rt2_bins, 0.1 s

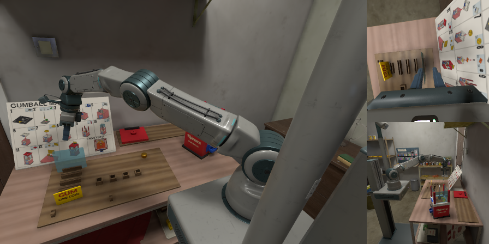R 620 501 178, 1 26 -97, 100 -5 0, 24. Base. Camera -167 377 615, 78 -43 -45, -44 -89 9

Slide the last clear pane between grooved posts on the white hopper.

0 125 128 125 128 128 129 199 128 128 128
